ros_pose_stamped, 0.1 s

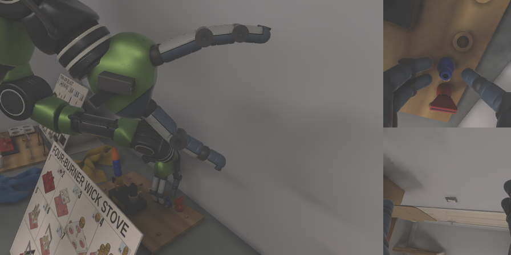R 651 -272 471, 97 -8 -24, 24 -2 97, 126, tips 0 -75 146, 12 74 147, -12 74 147. L 564 162 42, 0 0 -100, 59 81 0, 34, tips 0 26 146, 12 -25 146, -12 -25 147. Base. Camera 589 -571 562, 6 93 -37, 100 -6 0
right_pose: {position: {x: 0.6512, y: -0.2717, z: 0.4706}, orientation: {x: 0.579, y: 0.533, z: 0.416, w: 0.456}}
right_gripper: {position: 0.1261}
right_thumb: {thumb_x: 0.0000, thumb_y: -0.0749, thumb_z: 0.1456}
right_index: {index_x: 0.0115, index_y: 0.0737, index_z: 0.1467}
right_middle: {middle_x: -0.0115, middle_y: 0.0737, middle_z: 0.1467}
left_pose: {position: {x: 0.5643, y: 0.1617, z: 0.0419}, orientation: {x: -0.309, y: -0.951, z: 0.001, w: 0.002}}
left_gripper: {position: 0.0340}
left_thumb: {thumb_x: 0.0000, thumb_y: 0.0259, thumb_z: 0.1456}
left_index: {index_x: 0.0115, index_y: -0.0251, index_z: 0.1461}
left_middle: {middle_x: -0.0115, middle_y: -0.0252, middle_z: 0.1466}
base: {forward: 0.0000, left: 0.0000, turn_left: 0.000}

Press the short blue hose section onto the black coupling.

right_pose: {position: {x: 0.6508, y: -0.2718, z: 0.4707}, orientation: {x: 0.579, y: 0.533, z: 0.416, w: 0.456}}
right_thumb: {thumb_x: 0.0000, thumb_y: -0.0748, thumb_z: 0.1456}
right_index: {index_x: 0.0115, index_y: 0.0736, index_z: 0.1468}
right_middle: {middle_x: -0.0115, middle_y: 0.0736, middle_z: 0.1468}
left_pose: {position: {x: 0.5644, y: 0.1620, z: 0.0302}, orientation: {x: -0.309, y: -0.951, z: 0.000, w: 0.000}}
left_gripper: {position: 0.0339}
left_thumb: {thumb_x: 0.0000, thumb_y: 0.0254, thumb_z: 0.1450}
left_index: {index_x: 0.0115, index_y: -0.0248, index_z: 0.1461}
left_middle: {middle_x: -0.0115, middle_y: -0.0253, middle_z: 0.1466}
base: {forward: 0.0001, left: -0.0001, turn_left: 0.000}
